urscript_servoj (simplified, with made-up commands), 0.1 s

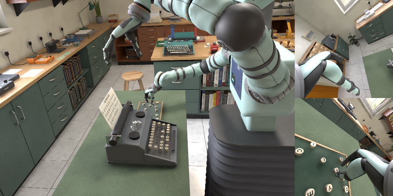R joints 21 54 -28 94 46 -80 88, 497 -407 42, 0 0 -100, 85 -52 0, 11, tips 13 23 105, 13 56 106, 6 37 62. L joints 138 72 -99 97 134 -115 115, 469 239 545, 0 0 -100, -87 -50 0, 81, tips 13 10 103, 18 -89 104, 3 -90 105. Torso joints 321. Base. Camera 306 888 746, 14 -88 -46, -99 -12 -7
right: servoj([0.3724, 0.9445, -0.4850, 1.6444, 0.8037, -1.3977, 1.5275])
right: rq_move(220)
right: set_thumb([0.013, 0.023, 0.105])
right: set_index([0.013, 0.056, 0.106])
right: set_middle([0.006, 0.037, 0.062])
left: servoj([2.4084, 1.2531, -1.7254, 1.6979, 2.3320, -2.0035, 2.0068])
left: rq_move(0)
left: set_thumb([0.013, 0.010, 0.103])
left: set_index([0.018, -0.089, 0.104])
left: set_middle([0.003, -0.090, 0.105])
set_torso([0.321])
set_base([0.000, 0.000, 0.0000])

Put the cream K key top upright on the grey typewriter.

right: servoj([0.3724, 0.9421, -0.4861, 1.6459, 0.8012, -1.4002, 1.5304])
right: rq_move(221)
set_base([0.000, 0.000, 0.0002])
